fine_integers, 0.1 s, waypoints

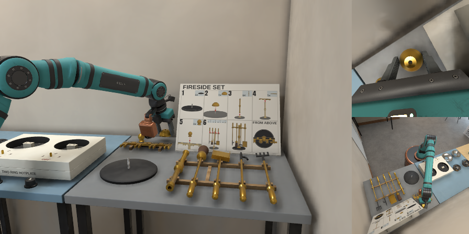R 955 -443 44, 36 -8 -93, -22 -98 0, 58. Base. Camera -295 -881 425, 93 29 -23, 29 -96 -2
95540,-44315,4448,30269,-3324,5855,5754,0,0,0

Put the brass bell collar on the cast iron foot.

95536,-44323,5623,30336,-3215,5853,4748,6,50,1
